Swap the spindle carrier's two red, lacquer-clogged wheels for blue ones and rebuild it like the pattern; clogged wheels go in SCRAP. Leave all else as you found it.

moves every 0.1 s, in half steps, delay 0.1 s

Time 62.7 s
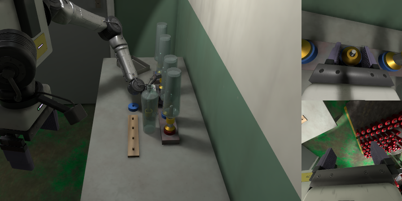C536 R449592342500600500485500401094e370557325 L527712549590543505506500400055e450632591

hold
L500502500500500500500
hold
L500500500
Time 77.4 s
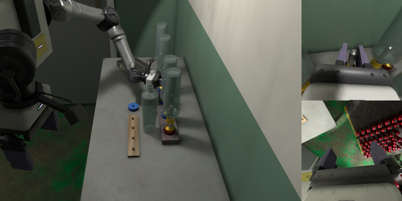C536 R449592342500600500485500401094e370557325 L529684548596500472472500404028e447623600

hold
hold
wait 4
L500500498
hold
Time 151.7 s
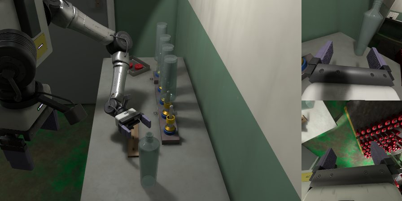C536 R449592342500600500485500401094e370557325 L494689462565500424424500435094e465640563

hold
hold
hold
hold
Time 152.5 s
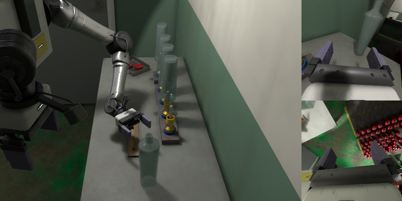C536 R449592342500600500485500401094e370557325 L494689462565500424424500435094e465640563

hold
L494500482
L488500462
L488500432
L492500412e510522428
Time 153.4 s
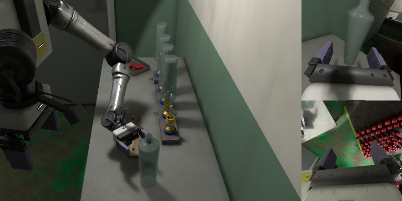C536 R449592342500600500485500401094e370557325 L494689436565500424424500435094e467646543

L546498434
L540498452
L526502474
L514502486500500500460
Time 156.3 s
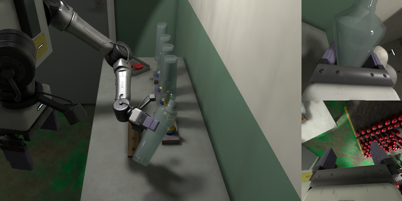C536 R449592342500600500485500401094e370557325 L514665442582500443471414459073e464648548

L522464556426480544500
L522466558426480542500e464524526
L522466558424480540500e466524522
L522468558422480534500e464526516
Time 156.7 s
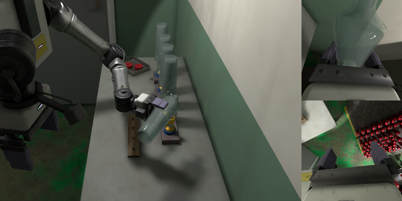C536 R449592342500600500485500401094e370557325 L518658452589500454502400504073e458652553

L520472558420480532500e460528512
L520472560420480530500e458528508
L520474562418478526500e458530504
L520476562418478522500
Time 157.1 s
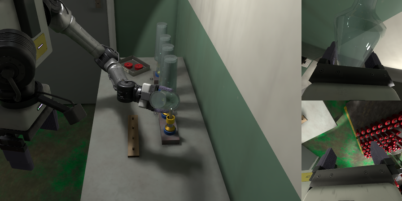C536 R449592342500600500485500401094e370557325 L523651467595500470521428566073e447660556

L520476564418480520500
L520480568424482516500
L520484572432484510500e464518506
L518496566452488506500e472508516
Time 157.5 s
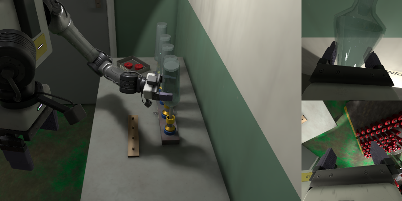C536 R449592342500600500485500401094e370557325 L528647481599501484516481597073e438665556

L516506556472492502500e478502522
L510516534488496500500e484502514
L502522512
L500518500
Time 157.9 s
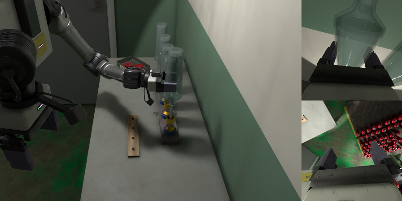C536 R449592342500600500485500401094e370557325 L530649491599500489511500599073e435666559

L500510498
L502504500
hold
hold
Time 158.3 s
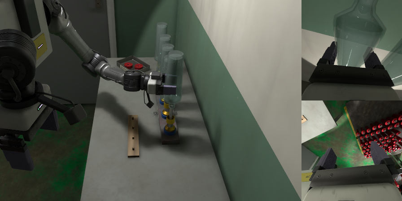C536 R449592342500600500485500401094e370557325 L530652491599500489511500599073e433667559

hold
hold
L502496500
hold
hold
L502496500
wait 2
L502512500
L502530500
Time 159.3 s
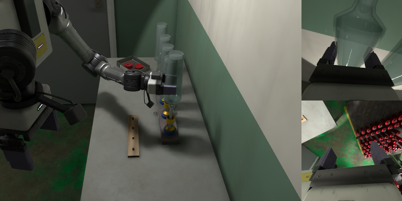C536 R449592342500600500485500401094e370557325 L530652491599500489511500599073e433667559

L502548500
L502556500
L502556500e484510492
L502548500
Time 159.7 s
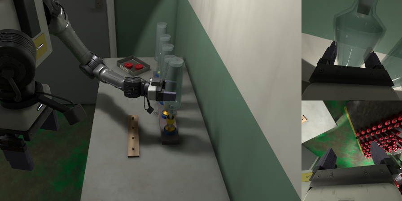C536 R449592342500600500485500401094e370557325 L530661491599500489511500599073e430669557

L502536500
L500524500
L500514500
L502506500
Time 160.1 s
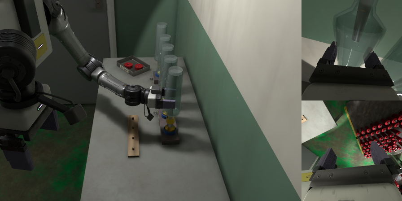C536 R449592342500600500485500401094e370557325 L530670491599500489511500599073e427670555

L502500500
L502502500500500500514
hold
hold
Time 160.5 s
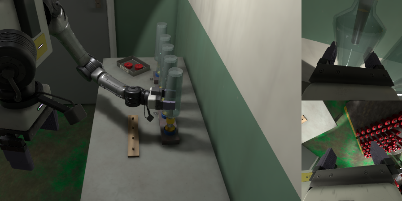C536 R449592342500600500485500401094e370557325 L530671491599500489511500599073e427670555

hold
L500500500
hold
hold
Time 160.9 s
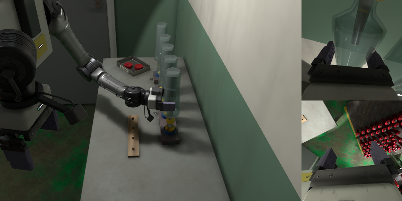C536 R449592342500600500485500401094e370557325 L531671491599500489511500599087e427671555

hold
hold
hold
L498500500
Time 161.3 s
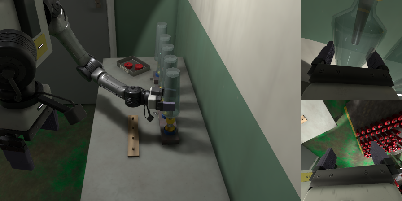C536 R449592342500600500485500401094e370557325 L530671491599500489511500599087e427671555

hold
hold
hold
L498500500500500500507
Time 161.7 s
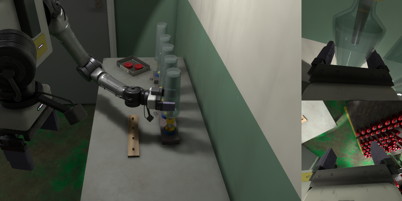C536 R449592342500600500485500401094e370557325 L530671491599500489511500599087e427671555

L480500502
L458500506
L428502510
L408502510e436506536
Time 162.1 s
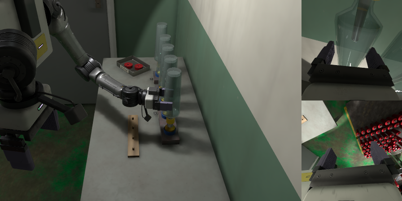C536 R449592342500600500485500401094e370557325 L526671492599500489511500599087e424671556

L402502510e434502538
L410500510
L432498508
L456500504
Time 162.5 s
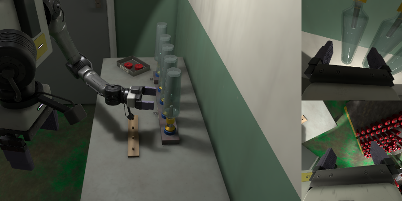C536 R449592342500600500485500401094e370557325 L506671494599500489511500599094e410672563

L482500502
hold
hold
hold
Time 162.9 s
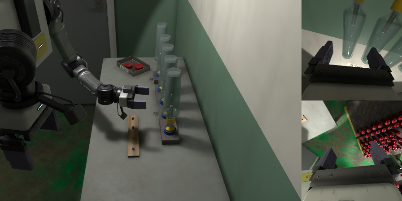C536 R449592342500600500485500401094e370557325 L500671495599500489511500599094e405672565

hold
hold
hold
hold
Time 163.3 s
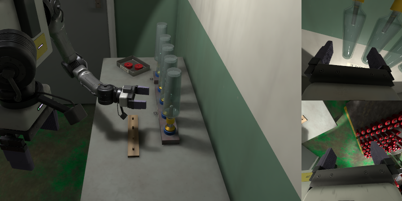C536 R449592342500600500485500401094e370557325 L500671495599500489511500599094e405672565

hold
hold
hold
hold
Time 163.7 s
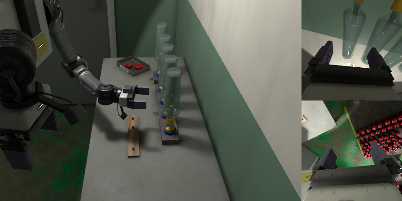C536 R449592342500600500485500401094e370557325 L501671495599500489511500599094e405672565

done
